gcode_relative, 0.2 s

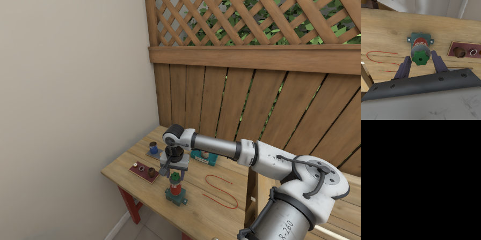R 595 54 167, 0 1 -100, 12 99 1, 52. Base. Camera 260 6 650, 86 6 -50, 7 -100 0

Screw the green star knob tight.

G91 G1 X-0.2 Y-0.1 Z-0.4 A-0.4 B0.1 C24.1 S52.4
